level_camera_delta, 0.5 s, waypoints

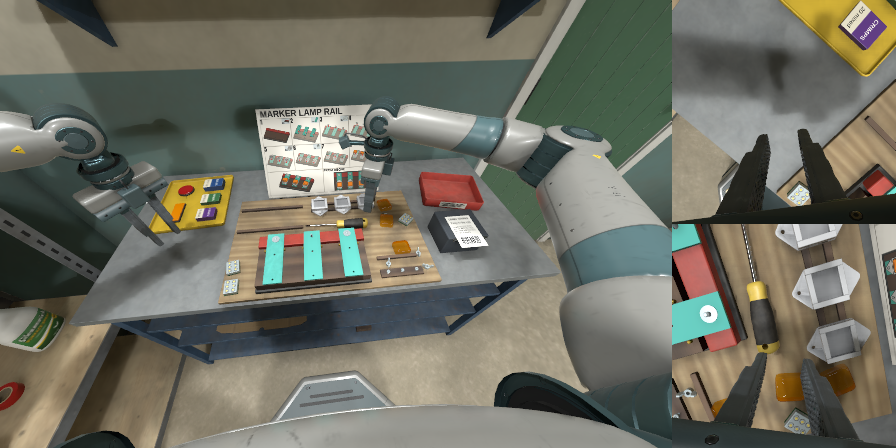R 104 479 502, 0 100 0, 31 0 95, 40. L -416 431 340, 0 100 0, 53 0 85, 33. Base. Camera 579, 0 76 66, 100 0 0

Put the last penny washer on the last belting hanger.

R516500500500539500504 L500500500500501500500 B500500500
